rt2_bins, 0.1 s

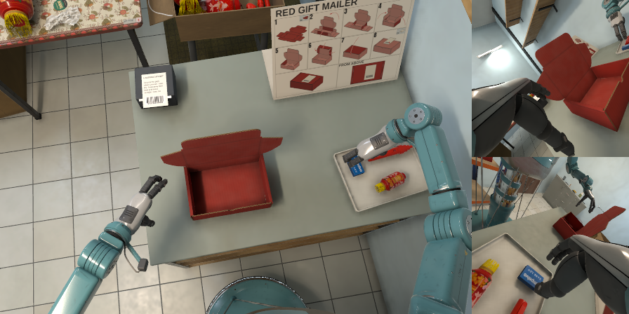R 496 -368 881, 0 0 -100, -13 99 0, 53, tips 15 13 125, 21 80 126, 4 80 126. L 466 222 937, 28 -32 -91, -81 42 -40, 96, tips 15 12 123, 22 -106 124, 4 -106 125. Base. Camera 235 53 1952, 30 -6 -95, -18 -98 0

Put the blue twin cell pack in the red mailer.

0 128 128 118 128 128 128 116 128 128 128 128 128 128 128 128 128 128 128 128 128 128 128 0 128 128 128 128 128 128 128 128 128 128 128 128
